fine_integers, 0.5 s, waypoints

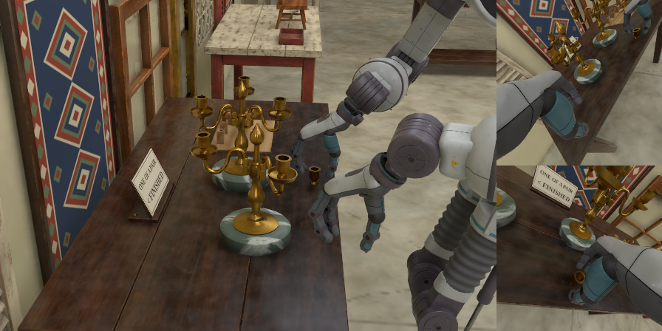R 387 -75 41, 0 0 -100, 97 -23 0, 53, tips 21 20 154, 29 94 155, 6 93 155. L 311 408 137, -1 0 -100, -88 47 1, 50, tips 21 -23 153, 30 -93 154, 6 -93 154. Camera 371 1400 741, 12 -90 -43, -99 -14 1
38701,-7473,4136,24645,19466,-16,5313,2139,1982,15370,2933,9372,15467,582,9297,15493,31139,40751,13657,16104,-26817,-80,4976,2106,-2299,15332,3003,-9297,15432,580,-9334,15429

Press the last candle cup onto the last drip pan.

38654,-7530,4031,24618,19493,-5,3513,2147,2863,15373,2979,8403,15466,585,8131,15494,31155,40738,13650,16100,-26818,-82,5001,2118,-2347,15332,2999,-9237,15447,581,-9366,15488
